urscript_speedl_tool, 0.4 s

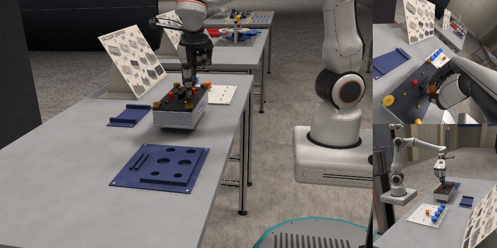R -5 320 1192, -3 100 2, 7 -1 100, 18, tips 22 45 176, 34 85 178, 9 84 178, -14 61 79, -31 59 72. Base. Camera 468, -1 37 93, 100 4 0

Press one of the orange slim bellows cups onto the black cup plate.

speedl(in_tool([-0.003, -0.001, 0.040, 0.00, 0.01, 0.00]), a=5)
rq_move(248)
set_thumb([0.000, 0.000, 0.000])
set_index([0.000, 0.000, 0.000])
set_middle([0.000, 0.000, 0.000])
set_ring([0.000, 0.000, 0.000])
set_little([0.000, 0.000, 0.000])
set_base([0.000, 0.000, 0.000])
